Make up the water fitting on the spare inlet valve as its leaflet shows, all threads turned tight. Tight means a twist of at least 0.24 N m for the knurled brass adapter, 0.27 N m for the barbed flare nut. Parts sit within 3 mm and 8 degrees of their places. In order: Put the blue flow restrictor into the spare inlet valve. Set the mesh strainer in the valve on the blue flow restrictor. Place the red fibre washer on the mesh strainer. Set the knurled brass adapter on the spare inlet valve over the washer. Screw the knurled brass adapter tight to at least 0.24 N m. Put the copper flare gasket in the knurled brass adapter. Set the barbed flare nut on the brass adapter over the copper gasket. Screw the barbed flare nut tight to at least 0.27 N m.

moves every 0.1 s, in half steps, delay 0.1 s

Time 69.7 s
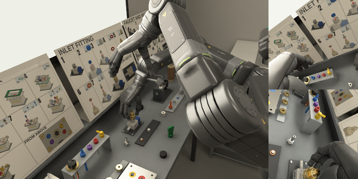C532 R490644435500600500417500444027t515526625i523568625m506568626r490540566l479539560e569594500 L496574398500600500597500477096t515512623i521394624m504394625r487393622l472396602e537561324

R501498499500520500500t500500499i500495500
R501498499500536500500t500507498i500498499m500495498
R503498497500560500500t501513496i499496498m500492498r500500497l501500498
R503498500500580500500t502512497e489466474
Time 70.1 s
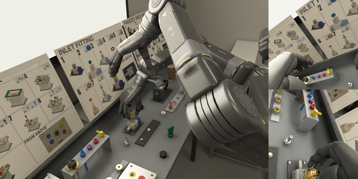C532 R490644435501600500408501460024t514527624i524566625m506567625r490540566l479539560e569590498 L496574398500600500597500477096t515512623i521394624m504394625r487393622l472396602e537561324

R501498499501596501500t502513497i499495499m500492498r500500497l501501497
R501498499501608501500t502514497i499494499r500500497
R501496499500618500500t501512498r500500497l501500497
R501496499500622500500t501512497r500500497l500500498
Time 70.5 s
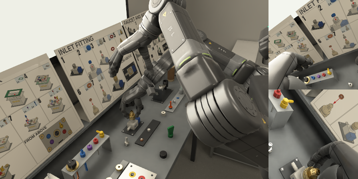C532 R490644434500600500403500525023t515529624i524567625m506567626r490540562l479539556e563583487 L496574398500600500597500477096t515512623i521394624m504394625r487393622l472396602e537561324

R503498500500624500500t501511497r500500497l500500498
R503498500501622501500l500500498
R503496500503622500500r500501497l500501498
R504496502501622499500l500501498
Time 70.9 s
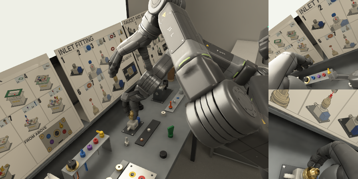C532 R489644434500600500454500589023t516528625i524566625m506567626r490540559l479539553e553582468 L495574398500600500597500477096t515512623i521394624m504394625r487393622l472396602e537561324

R506498500500622500500e462530404
R506498500500618500500t501513496r499501499l500501499
R506496500501600499500t500516496i499493498m500491497e481524413
R506496500500558500500t500517495i499492497m500490496r499502499l500501499
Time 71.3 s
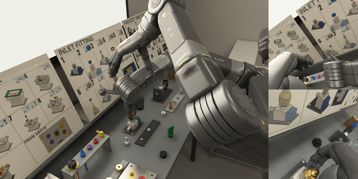C532 R489644434500600500534500594023t517528624i524567625m506566626r490542557l478541551e546588450 L495574398500600500597500477096t515512623i521394624m504394625r487393622l472396602e537561324

hold
hold
Ri498492498
R503498500500500500500
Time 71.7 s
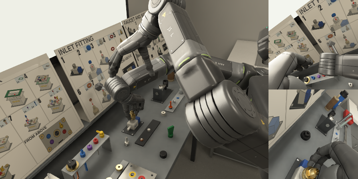C532 R489644434500600500549500587023t517528624i524566625m507566625r489543556l478542551e546588448 L495574398500600500597500477096t515512623i521394624m504394625r487393622l472396602e537561324

hold
hold
hold
R504496502500494500500t499516495
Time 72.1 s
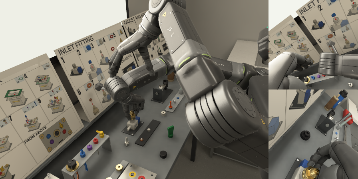C532 R489644434500600500550500587023t517528624i524567625m507566626r489543556l478542551e546589447 L495574398500600500597500477096t515512623i521394624m504394625r487393622l472396602e537561324

R506496500500474500500t499508498i499496499m500496498e504494521
R506496500499450499500t500499500i500501500m500501500e509492544
R504496502499418499500
R504496502500394500500t499498500i500501500m500502500
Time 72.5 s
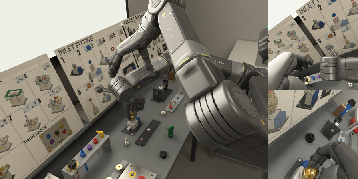C532 R490644434501600500522500598026t518527625i524569625m507567626r489543556l478542551e548586454 L496574398500600500597500477096t515512623i521394624m504394625r487393622l472396602e537561323

R501496501499382501500t499498500i500501500m500502500
R501498501499380501500t499497500i500503500m500503500e540482600
R501498501500380500500
R501498501500380500500t499498500i500501500m500502500r500499501l500499501
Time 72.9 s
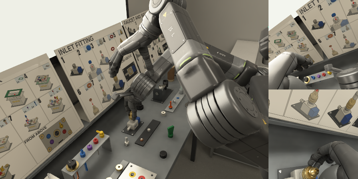C532 R490644434500600500444500583032t517524625i524571625m507570626r489543556l478542551e555581473 L495574398500600500597500477096t515512623i521394624m504394625r487393622l472396602e537562324

R503496500499380499500i500499500r500499502
R504498499497380500500t499499500r500498506l500499504
R503498500499384501500t499499500r500499504
R501498501499388501500t499500500m499499500r500499507l501499506
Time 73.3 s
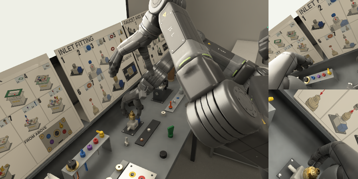C532 R490644434501600501401500515033t516523625i524571625m507572626r490541561l478540554e565586491 L496574398500600500597500477096t515512623i521394624m504394625r487393622l472396602e537562324

R501498501500396500500t499500500
R500498500497404500500r500499503l501499504
R500498500497418500500r500500501
R500498500499448501500r500500501
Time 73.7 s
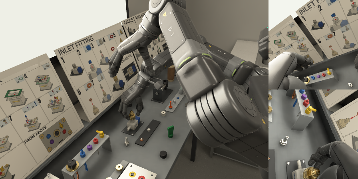C532 R490644434500600500412500452033t515523625i524571625m506571626r490540565l479539559e568595500 L496574398500600500597500477096t515512623i521394624m504394625r487393622l472396602e537562324

Re497506500
hold
hold
hold
